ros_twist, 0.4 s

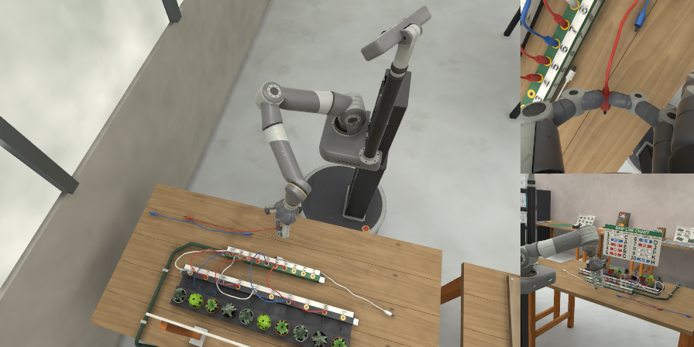R 261 539 114, 25 31 -92, 48 -86 -16, 5, tips 0 -17 158, 30 111 168, 0 12 160, -30 108 169. Base. Camera 54 1044 1547, 22 -46 -86, -95 -29 -9

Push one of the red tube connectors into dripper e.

twist: {linear: {x: -0.175, y: 0.068, z: 0.024}, angular: {x: 0.50, y: -0.76, z: 0.44}}
gripper: {position: 0.000}
thumb: {thumb_x: 0.000, thumb_y: 0.005, thumb_z: -0.002}
index: {index_x: 0.000, index_y: -0.005, index_z: 0.001}
middle: {middle_x: 0.000, middle_y: -0.006, middle_z: -0.007}
ring: {ring_x: 0.000, ring_y: -0.006, ring_z: 0.002}
cmd_vel: {linear: {x: 0.000, y: 0.000}, angular: {z: 0.000}}
